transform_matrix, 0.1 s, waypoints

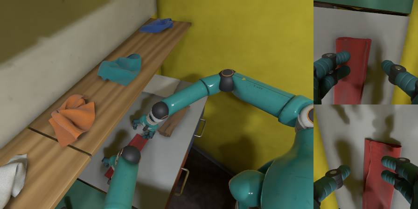R 638 -130 904, 52 6 -85, -85 -8 -52, 44, tips 0 -31 145, 12 30 147, -12 30 146. L 628 93 906, 53 5 -85, 84 9 53, 44, tips 0 31 146, 12 -30 147, -12 -30 147. Base. Camera 235 281 1659, 40 -58 -71, -86 -51 -7
right matrix: 0.103 -0.849 0.519 0.638 -0.995 -0.082 0.063 -0.130 -0.011 -0.522 -0.853 0.904; gripper: 0.044; thumb: 0.000 -0.031 0.145; index: 0.012 0.030 0.147; middle: -0.012 0.030 0.146
left matrix: -0.101 0.844 0.526 0.628 0.995 0.087 0.051 0.093 -0.003 0.529 -0.849 0.906; gripper: 0.044; thumb: 0.000 0.031 0.146; index: 0.012 -0.030 0.147; middle: -0.012 -0.030 0.147
base: 0.000 0.000 0.000

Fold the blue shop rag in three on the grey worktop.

right matrix: 0.103 -0.853 0.512 0.623 -0.995 -0.081 0.066 -0.133 -0.015 -0.516 -0.857 0.915; thumb: 0.000 -0.032 0.145; index: 0.012 0.030 0.146
left matrix: -0.101 0.845 0.525 0.614 0.995 0.087 0.051 0.090 -0.003 0.528 -0.849 0.917; thumb: 0.000 0.031 0.145
